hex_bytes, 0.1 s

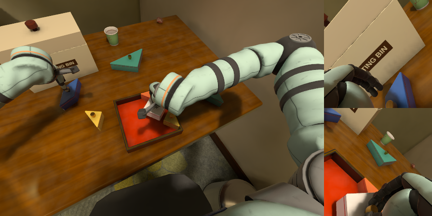R 2 422 268, 0 100 1, -30 0 95, 9, tips 14 26 105, 18 48 105, 3 47 105. L -343 445 348, 0 100 0, 59 0 -81, 41, tips 12 -13 105, 18 -66 105, 3 -65 105. Base. Head -16 49. Camera 524, 5 86 50, 100 -6 0

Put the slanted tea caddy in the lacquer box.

7FF7FD80B7F27FC7F2FFF8008008008008008008008008007FE7FE84B800800800A048007F380080080F8007FB80F800800800800800800
